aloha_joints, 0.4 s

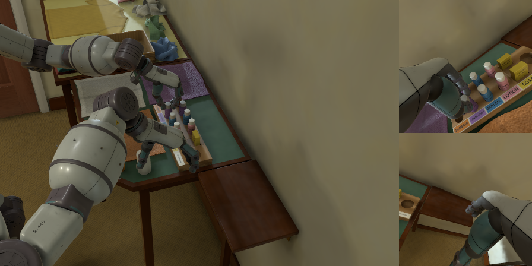R joints 69 69 -51 132 43 -87 72, 599 -309 233, 0 0 -100, 96 -28 0, 119, tips 21 -14 152, 30 130 154, 6 130 155. L joints 54 31 -41 110 21 -81 40, 723 102 93, 4 -1 -100, -99 10 -4, 14, tips 22 -40 154, 30 -74 155, 6 -74 155. Torso joints 490. Base. Camera 379 -1128 1134, 26 68 -68, 94 -33 3
[0.942, 0.537, -0.713, 1.919, 0.359, -1.418, 0.704, 0.12, 0.022, -0.040, 0.154, 0.030, -0.074, 0.155, 0.006, -0.074, 0.155, 1.208, 1.203, -0.893, 2.310, 0.752, -1.521, 1.261, 1.00, 0.021, -0.014, 0.152, 0.030, 0.130, 0.154, 0.006, 0.130, 0.155, 0.490, 0.000, 0.000, 0.000]

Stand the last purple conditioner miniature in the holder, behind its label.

[0.935, 0.537, -0.715, 1.915, 0.353, -1.408, 0.704, 0.10, 0.022, -0.042, 0.153, 0.030, -0.074, 0.155, 0.006, -0.073, 0.154, 1.208, 1.203, -0.893, 2.310, 0.752, -1.522, 1.261, 1.00, 0.021, -0.014, 0.152, 0.030, 0.130, 0.154, 0.006, 0.130, 0.155, 0.490, 0.000, 0.000, 0.000]
